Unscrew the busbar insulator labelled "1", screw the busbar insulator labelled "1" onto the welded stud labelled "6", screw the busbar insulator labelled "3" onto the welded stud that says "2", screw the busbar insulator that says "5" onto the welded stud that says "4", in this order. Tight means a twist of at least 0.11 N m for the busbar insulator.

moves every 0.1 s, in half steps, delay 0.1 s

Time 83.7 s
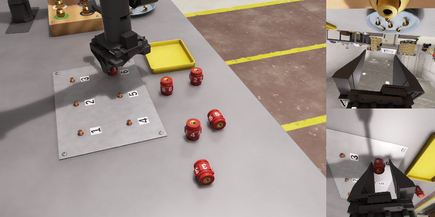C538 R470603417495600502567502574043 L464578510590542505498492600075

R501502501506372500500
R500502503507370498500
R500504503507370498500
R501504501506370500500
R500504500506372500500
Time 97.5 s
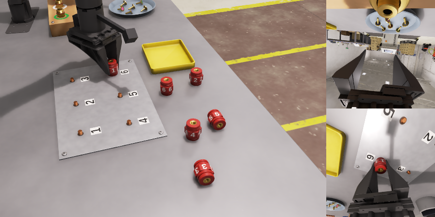C538 R470605416494600499434495425027 L464578510590542505498492600075

R505500507496620499500
R503500508496620499500
R503500508497620500500
R505500510497620500500
R505500510497620500500
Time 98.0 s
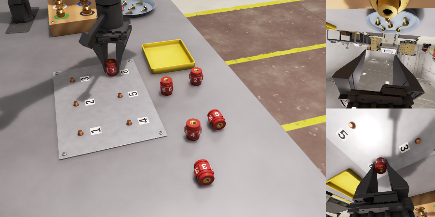C538 R470604415494600499402494518027 L464578510590542505498492600075

R503498511497620500500
R502498510497620500500
R503494511499622499500
R503492511500620497500
R503492511500610497500
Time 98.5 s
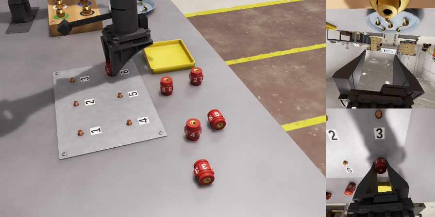C538 R470604416494600500464498593027 L464578510590542505498492600075

R505492510501596499500
R506492508503578497500
R505492510503566497500
R506492508503550497500
R506492508503534497500
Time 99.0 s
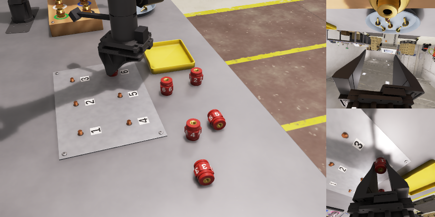C538 R470604416494600501538501593027 L464578510590542505498492600075

R505492510503522497500
hold
hold
R506490508506516497500
R505490510506524497500
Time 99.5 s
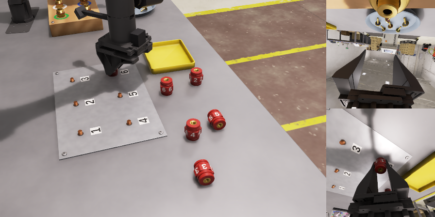C538 R470604416494600500549503587027 L464578510590542505498492600075

R505490510504522498500
R505490510504520498500
hold
hold
R505490510504516498523
hold
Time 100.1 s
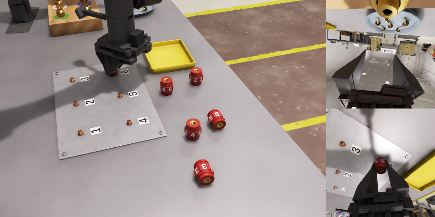C538 R470604416495600501553502585027 L464578510590542505498492600075

hold
hold
hold
hold
R504468504
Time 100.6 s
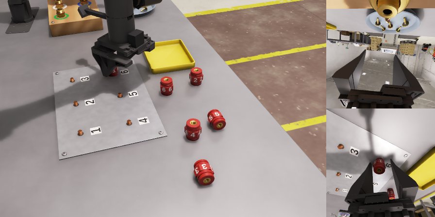C538 R470604417495600501557502582050 L464578510590542505498492600075

R510448498504504493504
R524440476503504481500
R540448450500506470500
R555464420495510458500
R561482401492514449500
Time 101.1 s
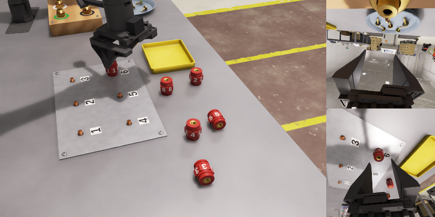C538 R474595412505600502559495581054 L464578510590542505498492600075

R564492395491516448500
R567492398488518448500
R565490394485522451500
R561490390481526455500
R562492388476526470500
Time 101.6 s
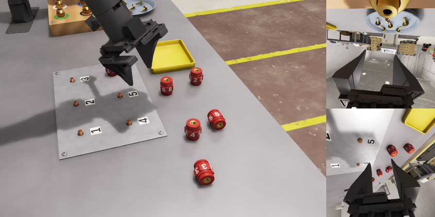C538 R491593388546588490564475573054 L464578510590542505498492600075

R566496390473528486500
R566500384467528500500
R566502384465530509500
R567502383464530513500
R566506384464528513500
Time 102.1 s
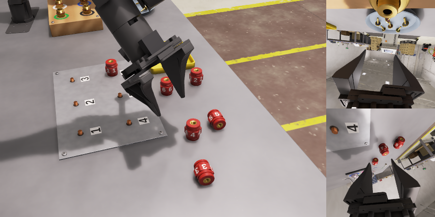C538 R506592361549577458577484561054 L464578510590542505498492600075

R554516394469524513500
R537526412475520512500
R517532443486512509500
R506532470493506505500
R502522486
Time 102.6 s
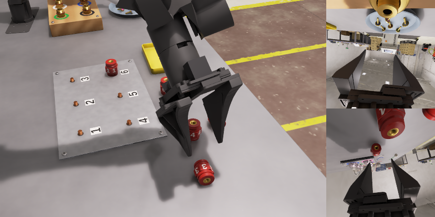C538 R517596340533568435588503547054 L464578510590542505498492600075

hold
hold
R494512495497500506500
hold
R494512495
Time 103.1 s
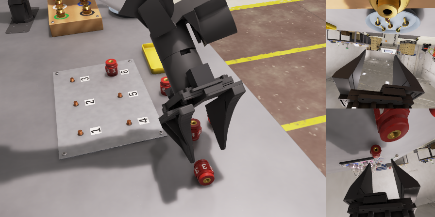C538 R518597339533568434588502547054 L464578510590542505498492600075

R494510495
R490512491495502506500
R482518487493504507496
R480530484493506507500
R482542487495506506500
